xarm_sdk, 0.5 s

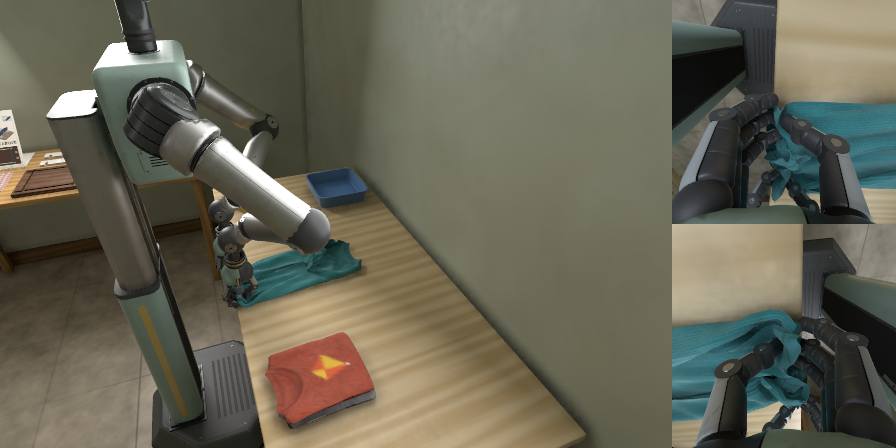R 157 -107 18, 0 6 -100, -100 0 0, 4, tips 0 -8 142, 23 24 147, 0 13 146, -23 10 145. L 148 24 18, 0 -6 -100, 100 1 0, 5, tips 0 4 141, 23 -15 147, 0 -18 148, -23 -8 145. Base. Camera 134 -1022 897, 28 77 -57, 94 -34 0
right.set_servo_cartesian([156.6, -106.5, 18.3, 179.7, 3.7, -90.2])
right.set_gripper_position(26)
right.move_thumb(0.0, -8.3, 141.5)
right.move_index(23.0, 23.6, 147.4)
right.move_middle(0.0, 13.2, 145.9)
right.move_ring(-23.0, 10.3, 145.0)
left.set_servo_cartesian([147.9, 24.1, 17.9, -180.0, 3.6, 90.5])
left.set_gripper_position(32)
left.move_thumb(0.0, 4.4, 140.9)
left.move_index(23.0, -15.3, 147.1)
left.move_middle(0.0, -17.9, 147.7)
left.move_ring(-23.0, -7.6, 144.9)
base.move(0.0, 0.0, 0.0)

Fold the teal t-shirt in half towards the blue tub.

right.set_servo_cartesian([161.3, -106.6, 20.9, 180.5, 3.7, -90.0])
right.set_gripper_position(0)
right.move_thumb(0.0, -1.6, 139.1)
right.move_index(23.0, 7.8, 143.3)
right.move_middle(0.0, 6.8, 143.9)
right.move_ring(-23.0, 6.6, 143.7)
left.set_servo_cartesian([155.5, 24.7, 20.3, -180.9, 3.6, 90.4])
left.set_gripper_position(0)
left.move_thumb(0.0, -1.4, 138.8)
left.move_index(23.0, -3.3, 143.3)
left.move_middle(0.0, -2.8, 143.7)
left.move_ring(-23.0, -3.7, 143.9)
base.move(0.2, 0.0, 0.0)
